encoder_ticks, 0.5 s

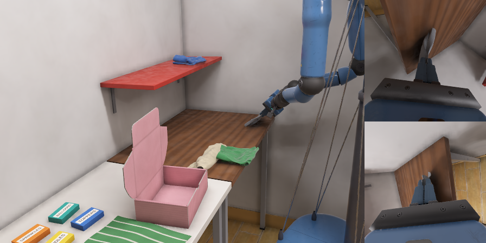R joints -20 -16 91 -42 -38 -52, 463 -178 85, 74 -18 -65, -67 -19 -72, 6. L joints -48 -8 82 -42 -30 -11, 434 -64 83, 74 -31 -60, 67 19 72, 4. Torso joints 841. Base. Camera -438 1579 642, 64 -71 -31, -75 -66 -5
1824,1862,3089,1568,1611,1459,6,1504,1960,2976,1572,1705,1927,4,841,0,0,2048

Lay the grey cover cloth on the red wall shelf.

1829,1918,3174,1699,1442,1276,5,1595,1971,3100,1868,1600,1624,1,841,0,0,2048
